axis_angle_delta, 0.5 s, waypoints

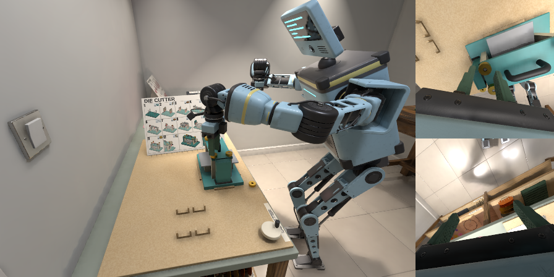R 383 -202 1041, 0 0 -100, 0 100 0, 110. L 600 353 999, 1 0 -100, -30 -95 0, 38. Base. Camera 539 996 1359, 12 -89 -43, -99 -12 -3

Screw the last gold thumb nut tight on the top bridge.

right position: 0.0 0.0 0.0
left position: -4.8 0.6 5.3; rotation: 0.00 0.00 1.00 43.8; gripper: 5.3
base: 0.0 0.0 0.0
